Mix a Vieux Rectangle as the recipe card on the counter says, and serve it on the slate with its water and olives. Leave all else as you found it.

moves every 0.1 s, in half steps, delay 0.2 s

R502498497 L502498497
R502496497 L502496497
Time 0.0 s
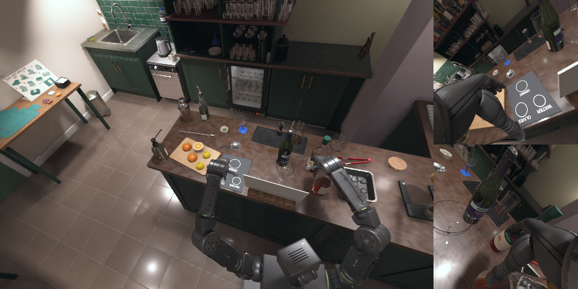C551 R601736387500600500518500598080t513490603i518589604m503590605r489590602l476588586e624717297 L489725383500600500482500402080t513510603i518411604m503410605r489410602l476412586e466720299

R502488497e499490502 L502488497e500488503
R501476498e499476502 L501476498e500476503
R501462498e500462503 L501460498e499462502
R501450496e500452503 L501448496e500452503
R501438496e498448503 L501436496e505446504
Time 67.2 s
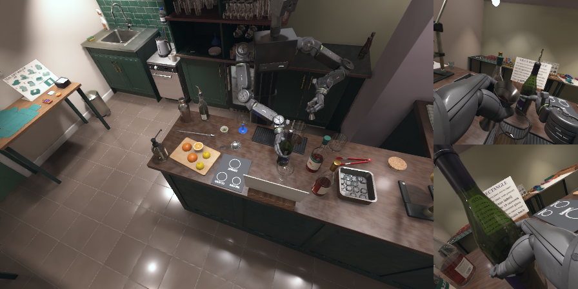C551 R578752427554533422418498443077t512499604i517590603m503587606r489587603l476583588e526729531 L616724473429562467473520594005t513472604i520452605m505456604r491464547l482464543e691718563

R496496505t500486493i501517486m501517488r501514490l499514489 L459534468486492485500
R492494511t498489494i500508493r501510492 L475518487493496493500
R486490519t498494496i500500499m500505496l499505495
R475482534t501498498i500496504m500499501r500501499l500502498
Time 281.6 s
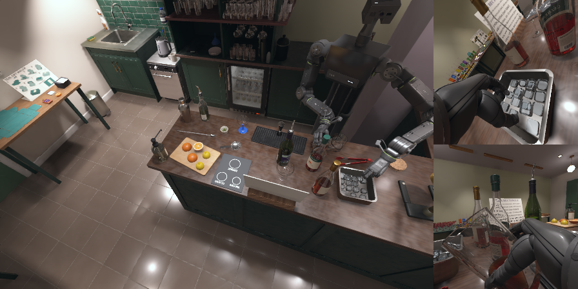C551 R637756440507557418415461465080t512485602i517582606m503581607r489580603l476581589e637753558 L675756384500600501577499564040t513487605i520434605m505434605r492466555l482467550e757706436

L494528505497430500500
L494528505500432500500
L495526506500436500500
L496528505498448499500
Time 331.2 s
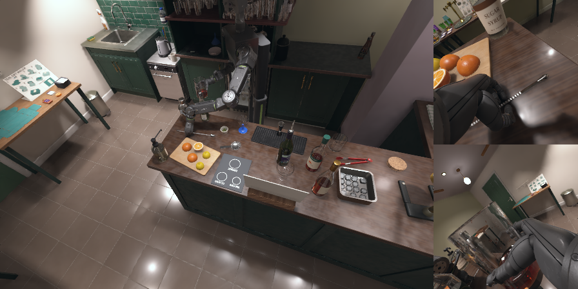C551 R442747590468516407405498532080t511490603i517590603m502590606r489589603l477588585e515754687 L415784507487594530526474593005t515474591i515448592m505463563r492466556l482467551e500716512

hold
hold
hold
L500498503i500499500
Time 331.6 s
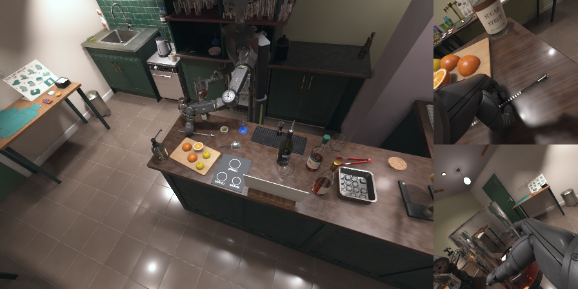C551 R442747590468516407405498532080t512491603i517591603m502590606r489589603l477588585e515754687 L415784506487595530526474593005t515473591i515448592m505463563r492466556l482467551e500716512

hold
hold
hold
hold
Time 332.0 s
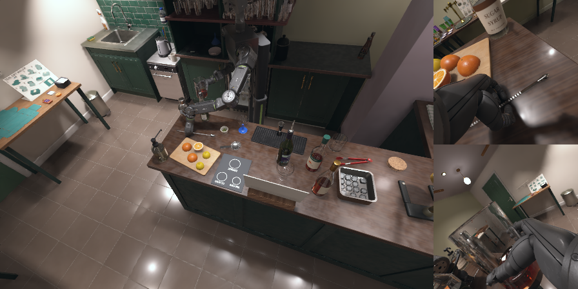C551 R442747590468516407405498532080t512491603i517591603m502590606r489589603l477588585e515754687 L415784506487595530526474593005t515473591i515447591m505463563r492466556l482467551e500716512

L500500503
hold
L500502503
hold
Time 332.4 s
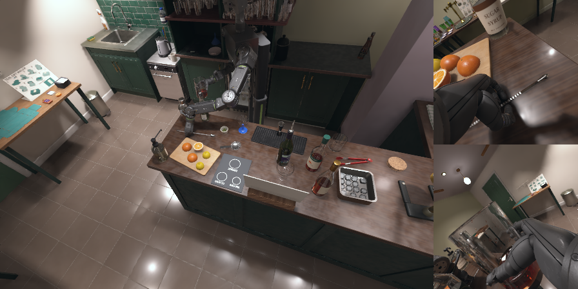C551 R442747590468516407405498532080t512491603i517591603m502590606r489589603l477588585e515754687 L414784506487595530526474593005t515473591i515447591m505463563r492466556l482467551e500716512

hold
Li499499501
L502502504t500498500i500501501
Lt500495500i500504501
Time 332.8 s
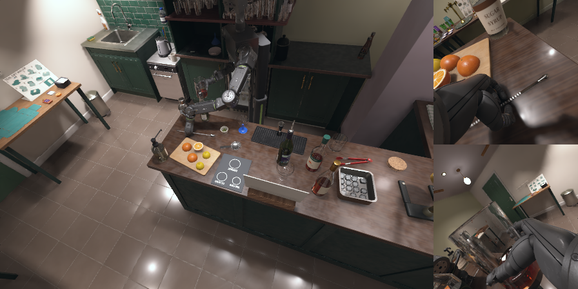C551 R442747590468516406405498532080t512491603i517591603m502590606r489589603l477588585e514754687 L414784506487595529526475593005t515473591i515448591m505463563r492466556l482467551e500716512

Li501505500
Ri500475504r501488502 Lt500496500i501505500
Lt500497500i501505500
Lt500497499i500505500
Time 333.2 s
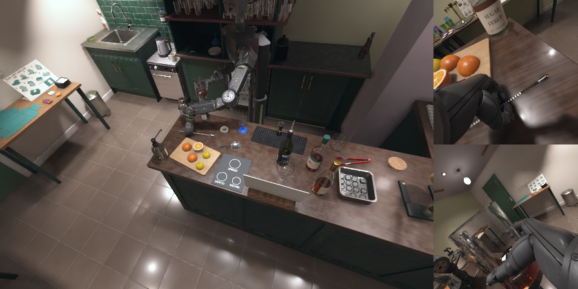C551 R442747589468516407405498532080t512491603i517591603m502590606r489589603l477588585e514754687 L414784506487595529526475593000t515469591i515451592m505463563r492466556l482467551e500716512

Lt500501499i500501500
Lt500498498i500503498m500500499r500500499l500500499
L502502504t501494496i501506496m500500497r500500497l501500498
Lt502491495i502508495
